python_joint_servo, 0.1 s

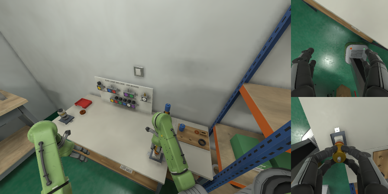R joints -12 -31 77 71 108 161 159, 422 -126 153, 0 0 -100, 78 -63 0, 7, tips 19 -12 146, 18 11 146, -18 13 146, -18 -13 146. L joints 27 -37 95 59 72 -162 136, 394 354 197, 0 0 -100, 0 -100 0, 126, tips 18 74 147, 18 -74 147, -18 -74 147, -18 74 147. Torso joints 766. Base. Camera 118 -10 804, 78 -9 -62, -12 -99 0
right.servo_j([-0.208, -0.538, 1.346, 1.239, 1.885, 2.815, 2.774])
right.gripper.move(0.007)
right.move_thumb(0.019, -0.012, 0.146)
right.move_index(0.018, 0.011, 0.146)
right.move_middle(-0.018, 0.013, 0.146)
right.move_ring(-0.018, -0.013, 0.146)
left.servo_j([0.464, -0.638, 1.663, 1.027, 1.263, -2.826, 2.369])
left.gripper.move(0.126)
left.move_thumb(0.018, 0.074, 0.147)
left.move_index(0.018, -0.074, 0.147)
left.move_middle(-0.018, -0.074, 0.147)
left.move_ring(-0.018, 0.074, 0.147)
torso.move(0.766)
base.move(0.000, 0.000, 0.000)

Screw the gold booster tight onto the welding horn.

right.servo_j([-0.208, -0.539, 1.346, 1.239, 1.885, 2.814, 2.773])
right.gripper.move(0.011)
right.move_thumb(0.019, -0.015, 0.146)
right.move_index(0.018, 0.014, 0.146)
right.move_middle(-0.018, 0.016, 0.146)
right.move_ring(-0.018, -0.017, 0.147)
